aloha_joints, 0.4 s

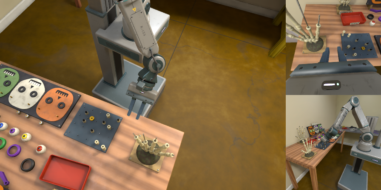R joints 88 29 44 126 -107 45 -61, 314 -463 135, 2 -71 -70, -99 -13 10, 27. Torso joints 489. Base. Camera 474 -728 871, -20 43 -88, 88 48 3
[1.535, 0.513, 0.771, 2.208, -1.865, 0.780, -1.060, 0.24, 0.489, 0.000, 0.000, 0.000]

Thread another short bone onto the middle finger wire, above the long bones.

[1.760, 0.522, 0.757, 2.400, -2.260, 0.715, -0.764, 0.24, 0.490, 0.000, 0.000, 0.000]
